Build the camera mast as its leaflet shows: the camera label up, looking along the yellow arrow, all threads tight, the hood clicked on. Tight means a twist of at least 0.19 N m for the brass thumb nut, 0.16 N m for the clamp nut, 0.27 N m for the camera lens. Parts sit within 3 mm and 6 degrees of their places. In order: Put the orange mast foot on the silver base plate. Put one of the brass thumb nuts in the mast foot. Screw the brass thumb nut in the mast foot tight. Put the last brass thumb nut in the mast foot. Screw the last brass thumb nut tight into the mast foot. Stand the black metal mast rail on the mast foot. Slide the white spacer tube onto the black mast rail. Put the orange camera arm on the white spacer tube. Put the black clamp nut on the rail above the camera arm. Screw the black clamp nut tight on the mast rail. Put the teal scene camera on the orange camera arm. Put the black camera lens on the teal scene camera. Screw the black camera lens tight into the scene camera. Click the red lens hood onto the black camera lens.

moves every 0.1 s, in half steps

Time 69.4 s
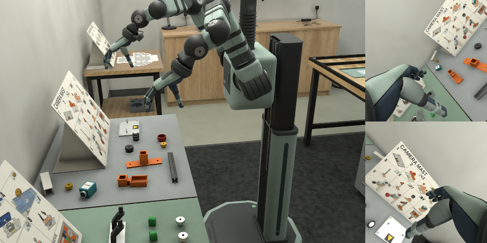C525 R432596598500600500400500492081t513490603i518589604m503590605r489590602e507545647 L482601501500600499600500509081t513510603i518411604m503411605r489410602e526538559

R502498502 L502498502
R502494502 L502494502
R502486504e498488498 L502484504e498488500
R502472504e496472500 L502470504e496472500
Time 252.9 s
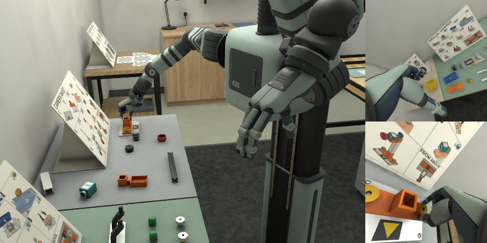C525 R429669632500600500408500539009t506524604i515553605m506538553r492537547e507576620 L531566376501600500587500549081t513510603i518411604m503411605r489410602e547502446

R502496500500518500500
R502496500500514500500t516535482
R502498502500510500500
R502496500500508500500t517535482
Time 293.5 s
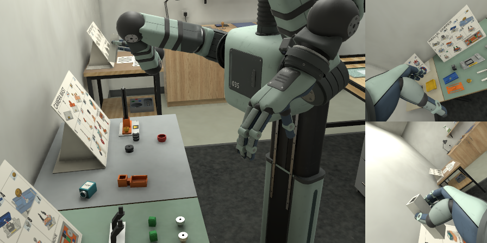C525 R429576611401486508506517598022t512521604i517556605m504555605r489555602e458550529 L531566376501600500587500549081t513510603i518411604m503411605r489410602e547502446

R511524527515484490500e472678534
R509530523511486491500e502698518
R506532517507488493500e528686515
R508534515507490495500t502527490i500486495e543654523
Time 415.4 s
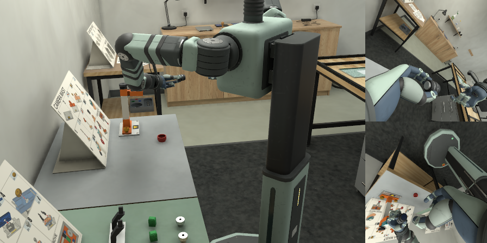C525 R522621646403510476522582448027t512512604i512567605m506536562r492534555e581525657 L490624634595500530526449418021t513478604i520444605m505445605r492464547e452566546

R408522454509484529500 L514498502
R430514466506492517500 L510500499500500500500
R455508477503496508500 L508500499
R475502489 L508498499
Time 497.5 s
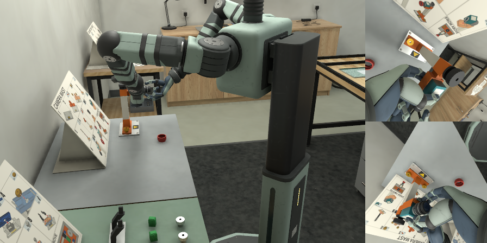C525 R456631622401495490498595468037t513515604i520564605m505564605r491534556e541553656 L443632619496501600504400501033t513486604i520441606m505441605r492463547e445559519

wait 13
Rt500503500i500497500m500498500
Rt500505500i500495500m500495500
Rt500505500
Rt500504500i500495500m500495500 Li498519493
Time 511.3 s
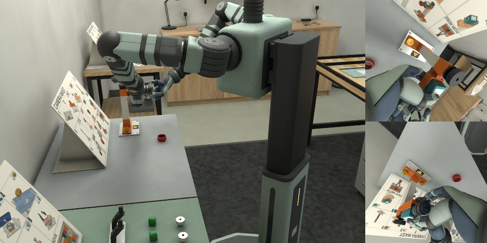C525 R456631622401495489499592461037t512515605i520564605m505564605r491533556e544556658 L443632619496500600504400501033t513486604i522441606m505441606r492463547e445559519

R502498498516502502500
R502498498504500502500
R502500500502500500500
Lt504465488
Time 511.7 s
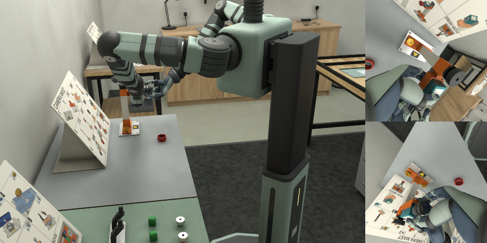C525 R456631623401495489499594466037t512515605i520564605m505564605r491533556e542554657 L443632619496501600504400501033t513486604i522441606m505441605r492463547e445559519

hold
hold
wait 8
R502498502
hold
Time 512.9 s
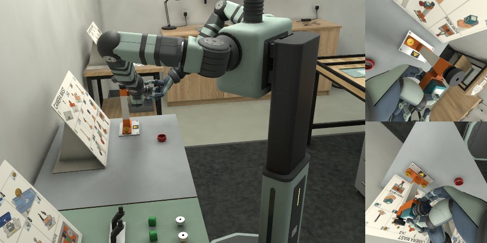C525 R456631623401495489499594466037t512515605i520564605m505564605r491533556e542554657 L443632619496500600504400501033t513486604i522441606m505441605r492463547e445559519

R502498502
Lt505465488
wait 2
Rt500501500i500499500 Lt504465488
Rt500505500i500496500m500496500
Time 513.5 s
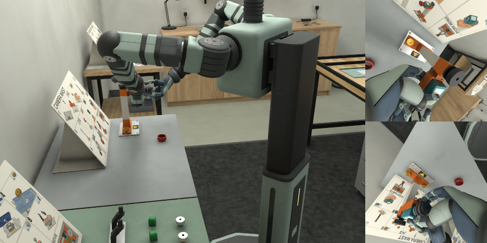C525 R456631623401495489499594466037t512515605i520564605m505564605r491533556e543554657 L443632619496500600504400501033t513486604i522441606m505441605r492463547e445559519

Ri500495500
Rt500505500i500495500m500495500
Rt500505500i500495500m500495500
Rt500504500i500495500m500496500
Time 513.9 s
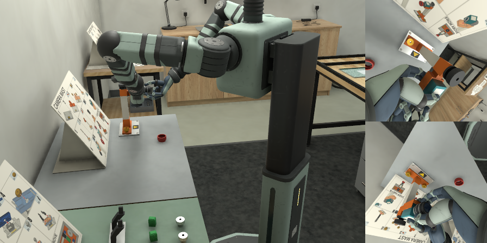C525 R456631623401495489499594466026t512520605i520558605m505558605r491533556e543554657 L443632619496501600504400501033t513486604i522441606m505441605r492463547e445559519

Rt500500499i500495500m500496500
Rt500499500i500494500m500495500
Rt501514496i499494498m500495498r500500499
Rt504533487i498486495m500487494r500500498
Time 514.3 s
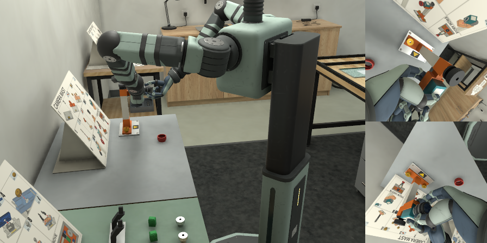C525 R456631623401495489499594466022t512521604i520554605m505556605r491533555e543554657 L443632619496500600504400501033t513486604i522441606m505441605r492463547e445559519

Rt507547473i496479490m499480489r500500497
R504500500500498500500t507546471i496476489m499478488
Rt507546471i497475488m499477488r500500497
R504500500492498501500 Li496519494
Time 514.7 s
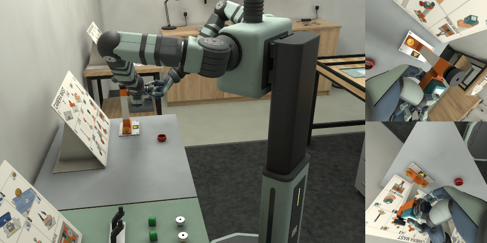C525 R456631623401495488499594465019t512523604i521553605m504556605r491533552e543554657 L444632618496501600504400501033t513486604i522441606m505441605r492463547e445559519

R504500500484500498500r500500498
R504500498477500497500i495478490m500476487r500500498
R502500498478498499500
R502500498478498499500t512545471i495481491r500501498
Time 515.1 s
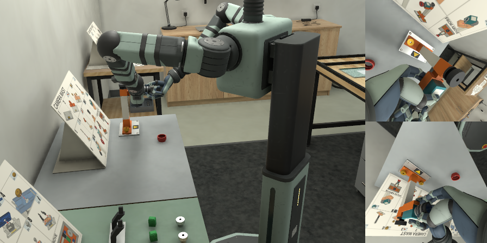C525 R456631623401495489501587451018t507524603i519552604m505557605r491533550e545557659 L443632618496501600504400501033t512486604i520441606m505441605r492463547e445559519

R504498496476498499500
R504498496476498499500 Lm499517493
R504498496476498499500t516545471i498479490m499475486r500501498 Li498519493
R504496496482498498500
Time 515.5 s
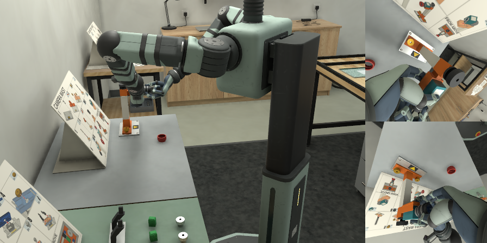C525 R456631623401495489503578437017t504524603i520550604m505557605r491535548e547561661 L443632618496501600504400501033t512486604i520441605m504441605r492463547e445559519

Rt519545471
Li498519494
Rt519545470i495482491m498474485r500501499
hold
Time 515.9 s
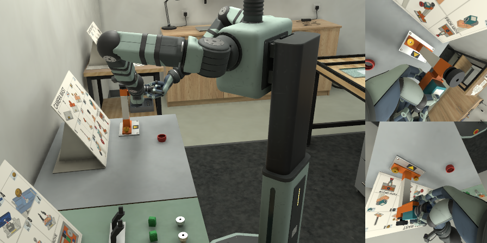C525 R456631623401495489504577436016t511524604i520549604m505557605r491536547e547561661 L443632618496501600504400501033t512487604i520441605m504441605r492463547e445559519

hold
R502494496490498501500t501533476i498483492m499476488 Lt504463487m501514494
R500490502482500502500t497522484i500480490m499487494 Lt502463487
R500488504478500501500t495510494i500483492
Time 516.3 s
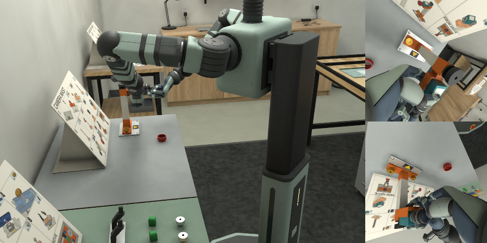C525 R456633622401496488505571429000t525554591i517543602m505542600r491536546e548564662 L443631619496500600504400500033t515487605i520442605m505443605r492463547e445558519

R498488504478500501500t494512492i498482491m499487493 Lt501463487i498518494
R496490504486500502500t494514490i498482491m499486492
Rt494515489
Ri497483491m499486491
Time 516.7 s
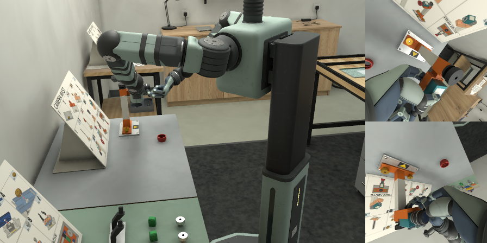C525 R457633622401496488507564424000t527554593i518541602m504541601r491536546e549567662 L443631619496500600504400500033t515488605i519442605m505443605r492463547e445558519

R502498500500500500500t493515487 L502498500500500500500i499518494
Rt494515488i496485491m499486491 Lt500463487
R502496502t494513489i496485490 L502498498
Rt494512491i495487491m499490493 Lm499515494
Rt494512491m499490493 Li497518494
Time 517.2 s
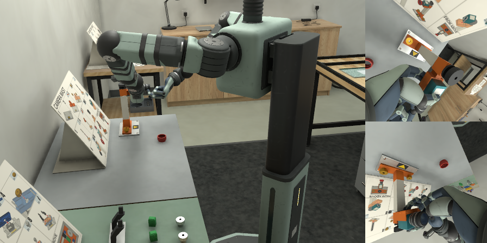C525 R457634621401496487508564424000t529555591i518537600m505537599r491536546e548567662 L443631619496500600503400500033t514487604i521441605m505442605r492463547e445558519

Rt494511492i494490492
R504498500500500500500t492506497i495493495m499493496r500501499
Rt491501502i495499498m500496498r500501498
Rt489496506i494503500m500500501
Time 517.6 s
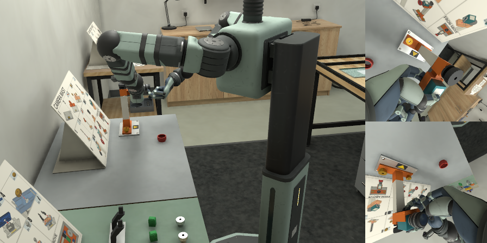C525 R457634621401497487508564423000t529554593i517537599m504536599r491537545e548567662 L443631619496500600503400500033t513487604i520441605m505442605r492463547e445558519

Rt489490509i495506501m500504503r500501498
Rt492482511i499507501m501507503
Rt493478511i500509502m501508503r500501500
Rr500499502
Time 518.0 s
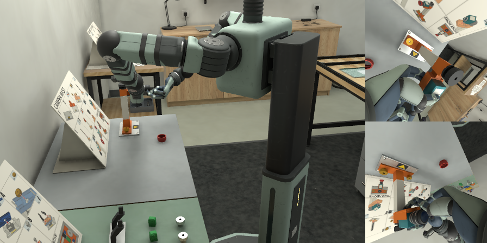C525 R457634621401496487508564424000t524544602i515542599m505544603r492537545e549567662 L443631619496500600504400500033t513486604i520441605m505441605r492463547e445559519

Ri499507503r500499504 Lt501464488
Rt495490503i498505501
Rt496490501i499507501m501504500r500499504
Rt496483501i499515502m501511501r500499504
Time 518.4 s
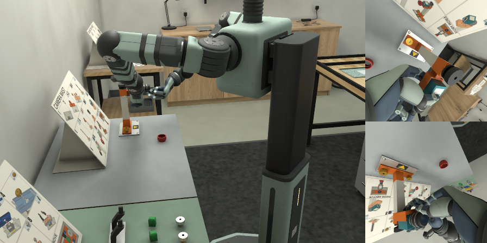C525 R457634621401497487508564423002t520534605i515548601m505550605r492535549e549567662 L443631619496500600503400500033t513487604i520441605m505442605r492463547e445558519

Rt495479501i500521502m501514501r500499505
Rt494479500i500518501m500511500r500499505
Rt492480499r500499504
Rt490483498
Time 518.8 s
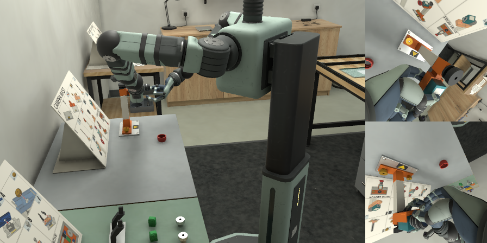C525 R457634621401497487508564423033t519519605i515566602m505564605r492534555e549567662 L443631619496500600503400500033t514487604i520441605m505442605r492463547e445558519

Rt488485498
Rt488487498m501499500 Lt500463487
Rt490494498
Rt497501500 Lt502464488
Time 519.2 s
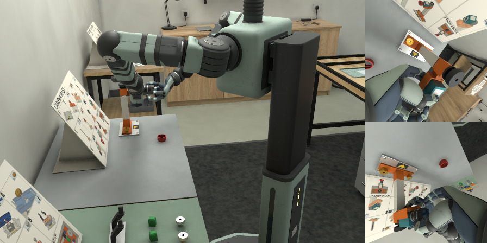C525 R457633621401496487507564423047t507506602i515567602m505564605r492534555e549567662 L443631619496500600503400500033t511486604i520441605m505441605r492463547e445559519

Rt503507502
Rt506508502
Rt506509502
Rt505509501 Lt503465488
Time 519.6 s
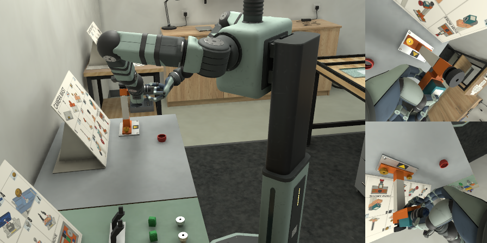C525 R457633622401496487507564424043t511510605i515567602m505564605r492534555e549567662 L443631619496500600504400500033t511486604i520441605m505441605r492463547e445559519

R502500498t504510500
Rt503510499 Lt504465488m499517493
Rt502509499
R502496500500500500500t500507499i499504500m500498500
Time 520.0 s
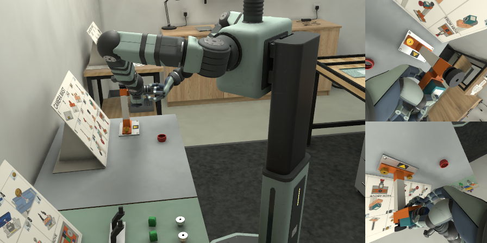C525 R457633622401496487507564424039t514514605i515567602m505564605r492534555e549567662 L443631619496500600504400500033t511486604i520441605m504441605r492463547e445559519

R497486506500502504500t499501499i499503500m501500500
R493482509511504507500t498501499i499502500
R497486506535506508500m501500500
R500494500557504507500t499499500
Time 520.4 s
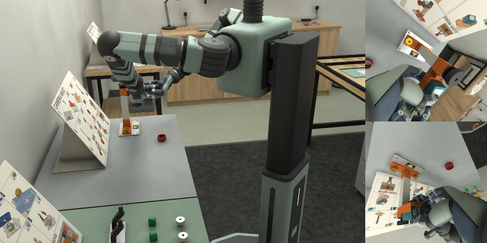C525 R455631624401494490502577436039t513515604i515569602m505564606r492534555e548563662 L443631619496500600504400500033t511486604i520441605m504441605r492463547e445558519

R502496498563504507500 Lm500517494
R502496500555504506500
R502498500532502502500
R504500500512500501500 Lt504465488
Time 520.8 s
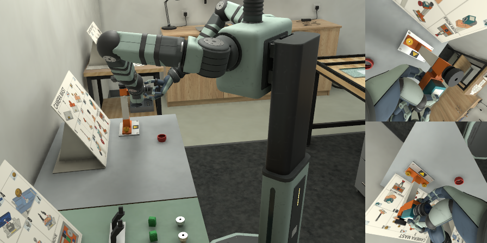C525 R455630623401494489499593464039t513515604i515569602m505564606r492534555e544555658 L443631619496500600504400500033t511486604i520441605m504441605r492463547e445558519

R504498500 Li498519494
hold
R502498498502500500500
hold
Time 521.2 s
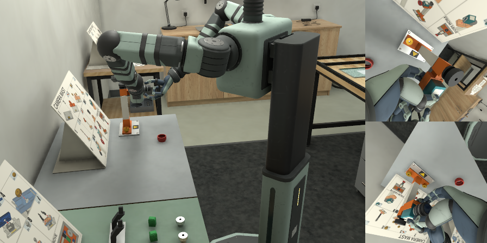C525 R455630623401494489499594466039t513515604i515569602m505564606r492534555e543554658 L443631619496500600504400500033t512486604i520441605m504441605r492463547e445559519

hold
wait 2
L504498500
L506500497
hold
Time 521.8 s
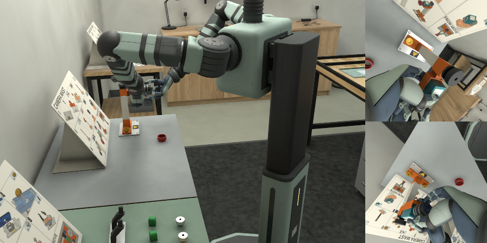C525 R455630623401494489499594466039t513515604i515569602m505564606r492534555e543554657 L443631619496500600504400500033t512486604i520441605m504441605r492463547e445559519

L506500497
L504500498
hold
hold
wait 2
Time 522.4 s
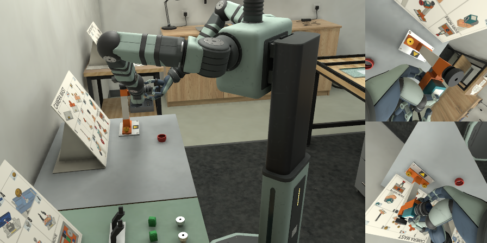C525 R455630623401494489499594466039t513515604i515569602m505564606r492534555e543554657 L444632619496500600504400500033t512486604i520441605m504441605r492463547e445559519

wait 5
R504498498
R505498495498500500500
R506498497
Lm501517493
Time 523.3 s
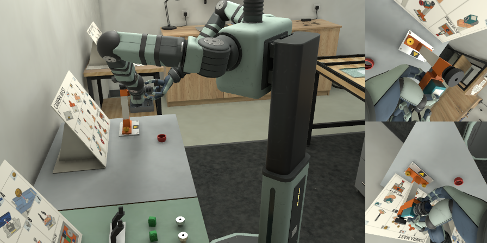C525 R456630623401494489499594465039t513515604i515569602m505564606r492534555e543554658 L444632619496500600504400500033t512486604i520441605m504441605r492463547e445559519

hold
Lm500517493
Lt504465488
Rt500502500i499503500m500497500
Rt500504500i499501500m500495500
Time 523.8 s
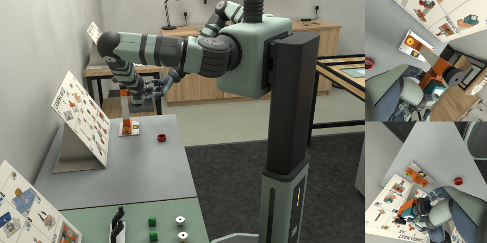C525 R456630623401494489499594465039t513515604i515569602m505564606r492534555e544554658 L444632619496500600504400500033t512486604i521441605m505441605r492463547e445559519

Rt500504500m500494500
Rt500504500m501494500
Rt500503500m501494500
Rt500503500m501494500
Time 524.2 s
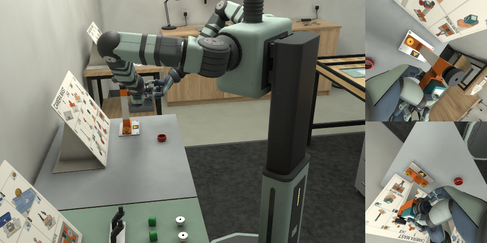C525 R456630623401494489499594465031t513519604i515569602m505558606r492534555e544554658 L444632619496500600504400500033t512486604i521441605m505441605r492463547e445559519

Rt500503500i500505500m501496499 Lt505464488
Rt500503500i501504500m500500499
Rt501512497i501496501m500492497
Rt503530488i500483499m499483493r500500498
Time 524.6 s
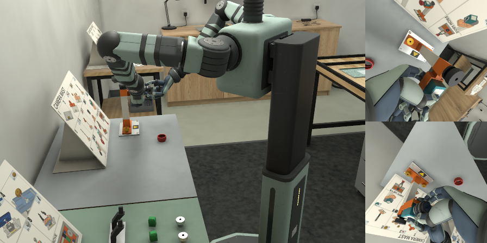C525 R456630623401494489499594465029t513522604i516570603m505557606r492534555e543554658 L444632619496500600504400500033t512486604i521441605m505441605r492463547e445559519

Rt506543475i499474496m499475487
Rt506542474i499477495m499474486r500500497
Rt506542474i500483496m499471484
R502500498500502500500t506541474m500470483r500500498
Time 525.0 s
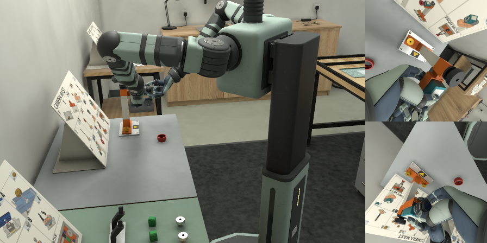C525 R456630623401494489499594465020t513525604i515559603m504557606r492534552e543554658 L444632619496500600504400500033t512486604i521441605m505441605r492463547e445559519

R502500498498502498500i502483495r500500498
R502498498490500499500i502483495r500500498
R502498500480498498500
R502500500476498499500t506542473r500500498
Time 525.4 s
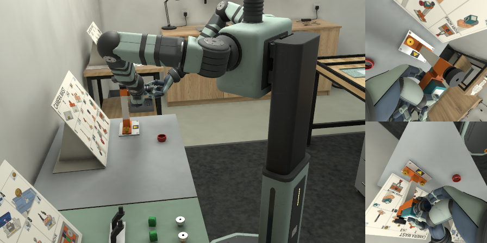C525 R456630623401495489500590456020t512525604i517558603m505556606r492534550e544555658 L444632619496500600504400500033t512486604i521441605m505441605r492463547e445559519

R502500500476500499500
R502498500477500497500
R502498498477498497500i500484496r500501498
R502498498476498499500
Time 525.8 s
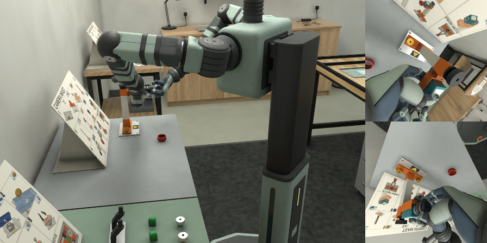C525 R456631623401496489503581442020t509525604i518557604m505557606r492534548e547559660 L444632619496500600504400501033t512486604i521441605m505441605r492463547e445559519

R502498498478498501500
R502498500488500499500
Rt512542473i498484495r500501499
hold
hold
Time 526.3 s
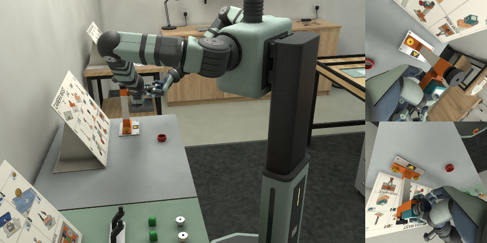C525 R456631623401496489503577436019t508525603i519557604m505557606r492536547e548561661 L444632619496500600504400501033t512486604i521441605m505441605r492463547e445559519

Rt514542472i498484494r500501500
R502500498494500501500
R502500498484498502500
R502500498476498501500
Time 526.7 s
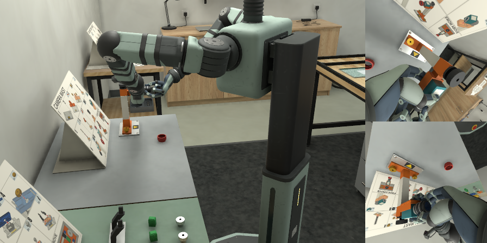C525 R456631623401495489504572431019t508525603i520557604m505556606r492536547e548562662 L444632619496500600504400501033t512486604i521441605m505441605r492463547e445559519

R500500498476498499500
R500500498482498498500 Lt505464487
R502500498490500499500t516542471i497483494
hold
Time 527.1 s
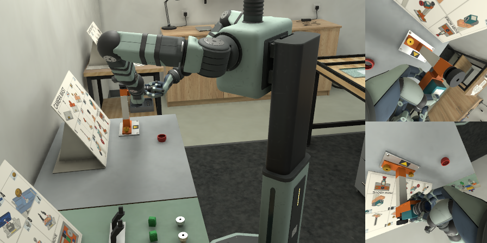C525 R456631623401495489505564424018t507525603i520557604m505556606r492536547e549566663 L444632619496501600504400501033t512486604i521441605m505441605r492463547e445559519

hold
R502500498492500501500t518542471
R502500498488500499500
R502500500488500499500
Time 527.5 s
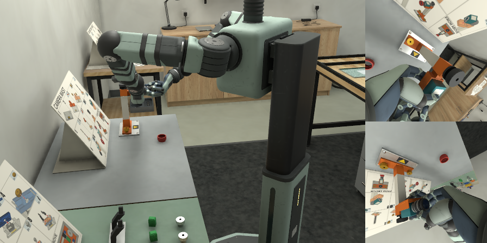C525 R456629622401493489505560420009t514528603i518559604m504540599r492536547e550567663 L444632619496501600504400501033t512486604i521440605m505440605r492463547e445559519

R502510504490500497500i499481493m500482490
R500514502492500497500t505537475i500477492m500503504 Lt506465488i497520494m499518493
Ri500479493m500503504
hold
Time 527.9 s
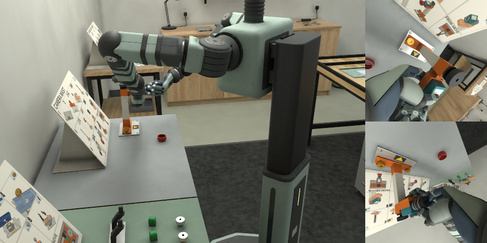C525 R456628622401493488505556418003t513532601i518562605m504532595r492536547e550568663 L444632619496500600504400501033t512485604i520440606m505440605r492463547e445559519

Rt507539473i498474491m499494498
Lt506466488
R500500500500500500500
Rt508540472i501474491m500494497
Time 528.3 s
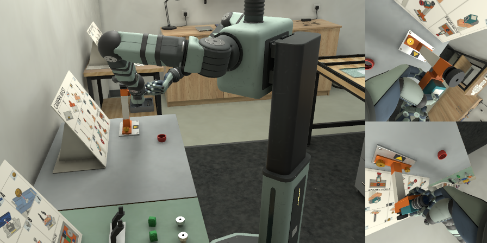C525 R456627622401492488506556417000t513544597i515554603m504530595r492536547e551568663 L444632619496500600504400500033t512485604i520440606m504440606r492463547e445559519

Rt508537474i502473491m500495498
Rt505522484m499495498 L502498496500500500500i497521493
Rm499495498 Lm500519492
Rt500505499i493487494m499495498
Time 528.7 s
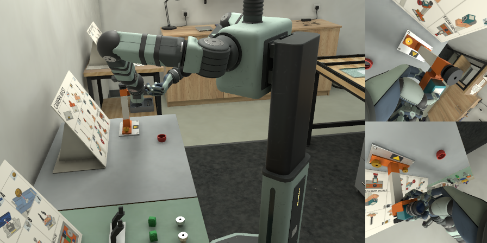C525 R456629620401493487507555417000t518567583i523544601m503525594r492536547e550569663 L443631620496500600504400500033t514485604i520440606m505440606r492463547e445559520

R502498516t499500504i493489495 L505502491i498521493
Rt500501502i494488494
R504498498500500500500t501503499i497485493m499497499 Lt503466487
Rt503504497i500483492
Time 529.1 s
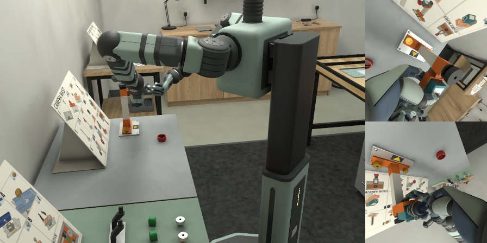C525 R456629620401493487507555417000t512566586i516544601m504525595r492536547e550569663 L443631619496500600504400500033t514486604i520440606m505440605r492463547e445559520

Rt503504496m498496498
Ri503486494
R504498500500500500500t503504495m497495496 Lt502465488m499518493
Rt502505496m497495497
R502498500i505486493m496494497
Rt501506496
